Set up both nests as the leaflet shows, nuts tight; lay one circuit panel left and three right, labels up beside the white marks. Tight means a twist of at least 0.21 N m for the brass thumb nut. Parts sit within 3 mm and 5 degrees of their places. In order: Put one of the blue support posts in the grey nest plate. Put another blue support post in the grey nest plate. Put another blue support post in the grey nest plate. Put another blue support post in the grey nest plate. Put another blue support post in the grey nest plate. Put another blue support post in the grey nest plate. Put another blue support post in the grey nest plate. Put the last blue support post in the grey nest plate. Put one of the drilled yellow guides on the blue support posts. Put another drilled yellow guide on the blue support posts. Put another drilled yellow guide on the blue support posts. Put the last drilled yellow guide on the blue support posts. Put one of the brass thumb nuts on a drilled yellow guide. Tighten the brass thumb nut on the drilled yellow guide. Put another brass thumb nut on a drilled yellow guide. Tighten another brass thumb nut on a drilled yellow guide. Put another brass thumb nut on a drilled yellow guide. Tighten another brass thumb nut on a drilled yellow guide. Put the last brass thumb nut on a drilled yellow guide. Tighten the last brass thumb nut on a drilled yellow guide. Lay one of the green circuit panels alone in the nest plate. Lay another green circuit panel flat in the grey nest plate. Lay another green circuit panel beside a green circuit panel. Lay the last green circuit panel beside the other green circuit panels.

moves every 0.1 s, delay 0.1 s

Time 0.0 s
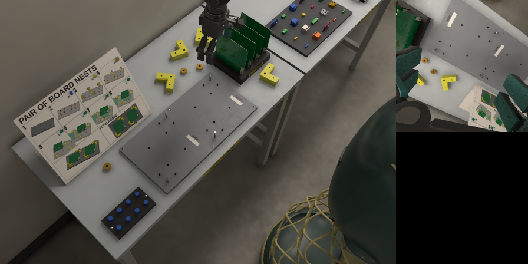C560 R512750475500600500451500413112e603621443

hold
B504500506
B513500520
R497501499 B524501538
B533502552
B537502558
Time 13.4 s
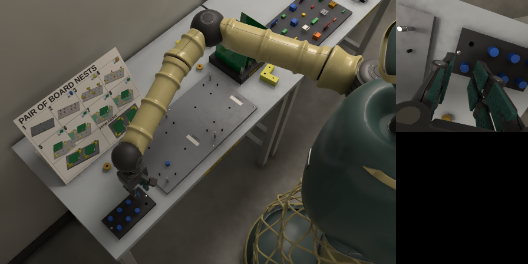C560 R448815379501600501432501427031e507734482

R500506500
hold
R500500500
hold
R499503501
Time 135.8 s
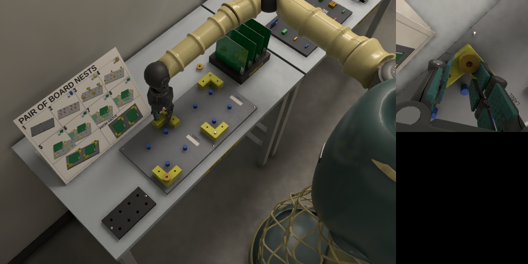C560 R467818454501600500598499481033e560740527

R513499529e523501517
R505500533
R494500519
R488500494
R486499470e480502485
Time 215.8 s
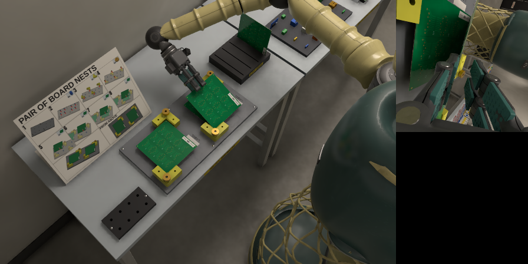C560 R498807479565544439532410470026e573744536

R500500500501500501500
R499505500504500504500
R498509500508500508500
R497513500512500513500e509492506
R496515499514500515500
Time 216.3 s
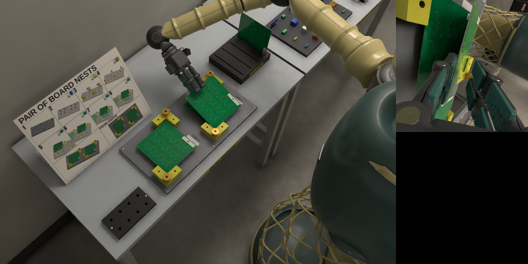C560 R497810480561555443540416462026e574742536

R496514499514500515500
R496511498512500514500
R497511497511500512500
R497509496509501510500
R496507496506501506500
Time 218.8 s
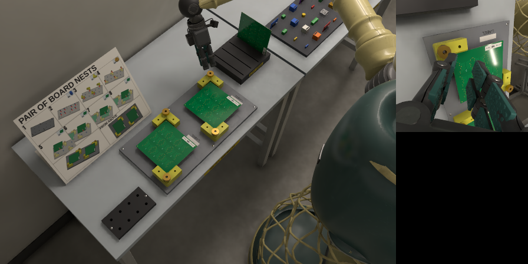C560 R510799504525592469525463411026e606723549

R540480542513525500500e561494509
R541481543512527501500e562500506
R541481543510527502500e566506504
R540481542508527503500
R540481543508528503500
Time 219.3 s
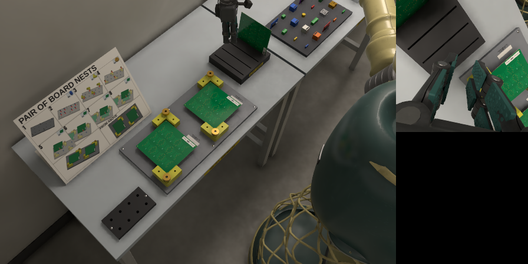C560 R532788527510598480479483404026e642722554

R539481542508528503500
R536483538508528503500
R530487531508526503500
R520492522506518502500
R512496513503509501500
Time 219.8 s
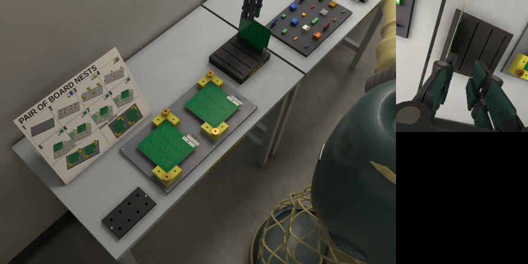C560 R551780547496600493435492424026e671729551

R509498509
R508499507
R505503504
R502507502
R500506500
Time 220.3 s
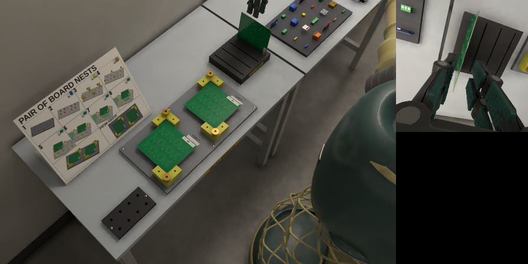C560 R555780551495600494432493427026e677732549

hold
hold
hold
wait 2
R499499499
hold
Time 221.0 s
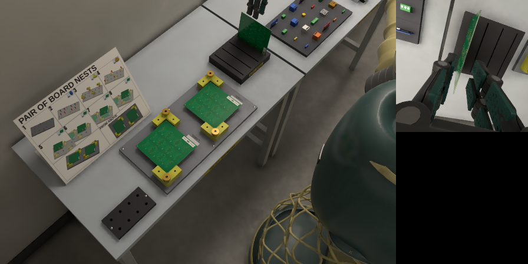C560 R555781551496600494432493427026e678732549

hold
hold
R499505499
R499510498
R499517498
R498520498
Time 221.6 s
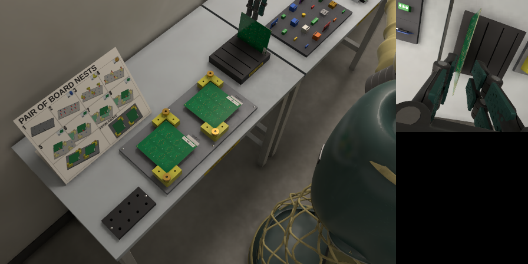C560 R554784551496600494432493427026e677732549

R499518499
R499513499500500500474
R500507499
hold
R500499499
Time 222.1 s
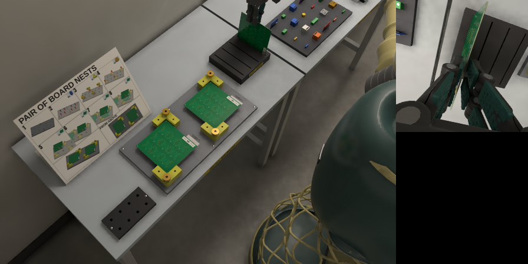C560 R554792551496600494432493427001e677733549

R500498499
R500491499
R501481500
R501465501
R501454501
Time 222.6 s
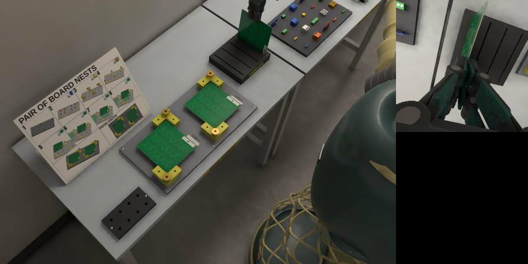C560 R554787551496600494432493427001e677733549

R498458496499499499500
R493468490497496499500
R483485478491488499500
R474499467484481499500e470490507
R467509459480476499500e461487507
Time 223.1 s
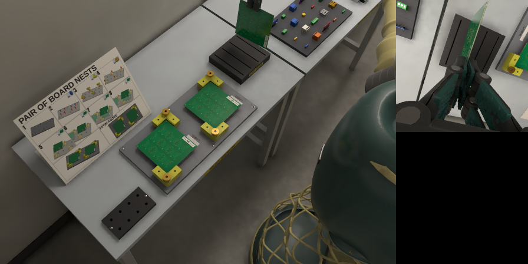C560 R550771545498599485441486420001e672728550

R462514453478473500500e451487507
R461514452478474500500e445490506
R463514452479475500500
R463514452478475500500
R463515452478474500500
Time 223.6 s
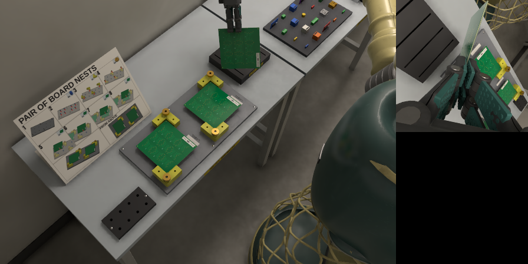C560 R531778521514586451481454413001e646722554

R462515452478474500500e429506494
R463514453479475499500e428513490
R464514453479475499500e425516485
R464514453479474500500e425519480
R465514455480475500500e426523475
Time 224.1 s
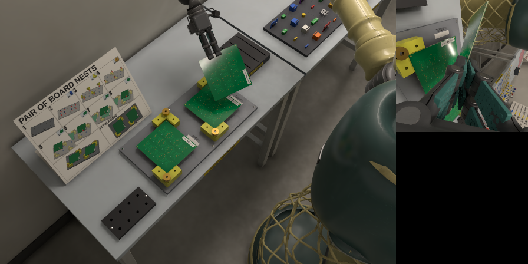C560 R511785497544561434517423439001e607725550

R468515458481477499500
R477518467485483499500
R486520478491489499500
R495520489496495500500
R500518496
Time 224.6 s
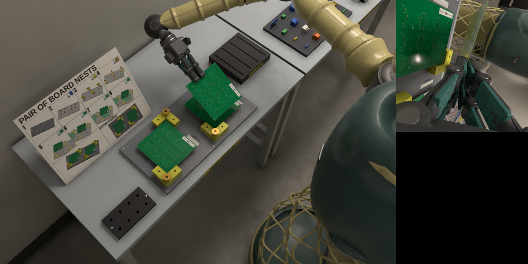C560 R498795480566543438531410470001e575737537

R501511499
hold
hold
hold
hold
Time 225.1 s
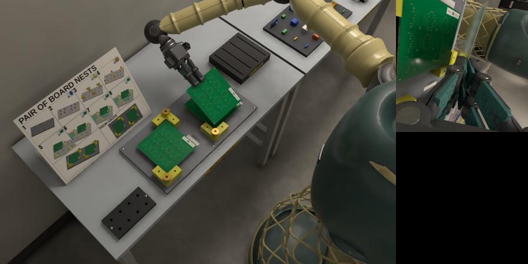C560 R498799479565544438532410470001e573739536

hold
R501500500
hold
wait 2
R500506501e501506500
R500513502e498512499
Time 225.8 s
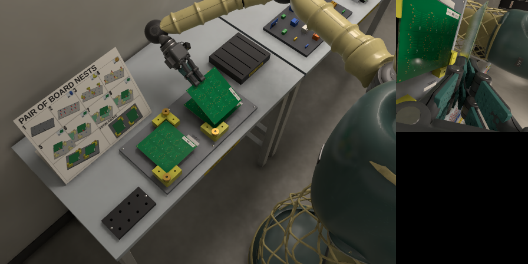C560 R498799480565544438532410470001e574739536

R500516501e497509498
R500515500e497507498
R499510498
R499508496500500500520
hold
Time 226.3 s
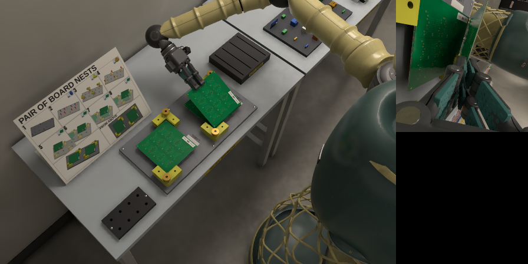C560 R498806480566543438532410470001e573743536

hold
hold
R500500500
R499504500504500504500
R498509500508500508500
